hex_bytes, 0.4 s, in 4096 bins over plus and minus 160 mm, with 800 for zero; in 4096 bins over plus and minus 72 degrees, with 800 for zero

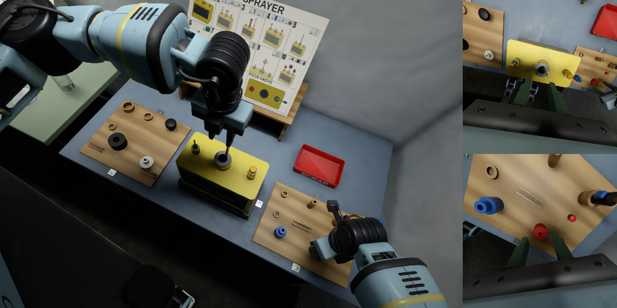R 297 706 84, 0 100 0, 94 0 33, 45. L 4 466 291, 0 100 -1, 90 -1 -43, 33. Base. Camera 769, 5 88 47, 100 -6 0

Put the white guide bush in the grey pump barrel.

80080080080080080096A7714A195D800800800B30800800800
